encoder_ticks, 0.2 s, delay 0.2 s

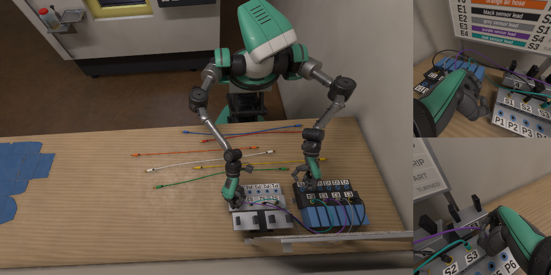R joints 115 29 -99 60 -117 47 -74, 821 -163 112, 50 50 -71, 71 -71 0, 0, tips 17 39 107, 19 51 108, 7 45 63, -10 43 56, -22 42 51. L joints 118 31 -94 77 62 -59 106, 750 84 142, 39 -51 -77, -80 -60 -1, 11, tips 17 -28 107, 17 -66 107, 7 -44 74, -10 -40 66, -21 -39 60. Torso joints 155. Base. Camera 936 -276 1003, -45 -3 -89, 3 100 -5
3351,2374,920,2729,715,2583,1204,0,17,39,107,19,51,108,7,45,63,-10,43,56,-22,42,51,3386,2400,981,2924,2751,1382,3254,11,17,-28,107,17,-66,107,7,-44,74,-10,-40,66,-21,-39,60,155,0,0,2048

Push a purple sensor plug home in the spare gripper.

3347,2379,922,2717,725,2574,1186,0,21,62,90,24,31,92,7,46,62,-10,43,56,-22,42,51,3386,2399,981,2921,2751,1382,3253,11,17,-28,107,17,-66,107,7,-44,74,-10,-41,65,-21,-39,60,155,0,0,2048
